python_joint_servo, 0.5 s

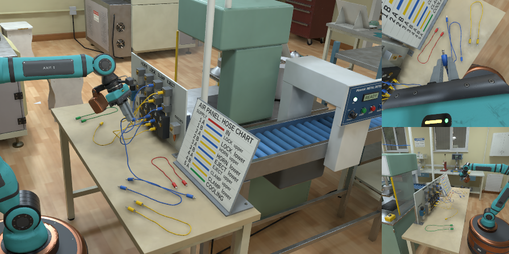R joints 27 -24 114 -19 67 -139, 423 -256 288, 21 -44 -87, -90 -43 0, 12. Camera -533 -1411 984, 68 59 -44, 68 -73 5
arm.servo_j([0.465, -0.412, 1.990, -0.331, 1.171, -2.418])
arm.gripper.move(0.012)

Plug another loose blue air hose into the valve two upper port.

arm.servo_j([0.103, -0.435, 1.872, -0.367, 1.351, -2.325])
arm.gripper.move(0.000)
